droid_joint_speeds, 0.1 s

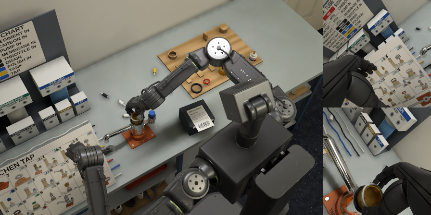R joints 104 3 -109 94 70 -66 87, 494 111 157, -9 -2 -100, 97 21 -9, 43, tips 13 10 104, 20 65 105, 6 66 105, -8 35 48, -18 34 43. L joints -67 80 94 125 86 -81 25, 394 410 301, 0 0 -100, -100 0 0, 81, tips 13 10 103, 18 -89 104, 3 -90 105, -11 -90 102, -24 -88 86. Torso joints 701. Base. Camera -263 628 1597, 42 -36 -83, -65 -76 1

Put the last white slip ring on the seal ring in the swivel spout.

[-0.08, 0.04, -0.02, -0.01, -0.06, 0.07, 0.02, 0.64, 0.000, 0.000, 0.000, 0.000, 0.000, 0.000, 0.000, 0.000, 0.000, 0.000, 0.000, 0.000, 0.000, 0.000, 0.000, 0.00, 0.00, 0.00, 0.00, 0.00, 0.00, 0.00, 0.00, 0.000, 0.000, 0.000, 0.000, 0.000, 0.000, 0.000, 0.000, 0.000, 0.000, 0.000, 0.000, 0.000, 0.000, 0.000, 0.000, 0.000, 0.000, 0.00]
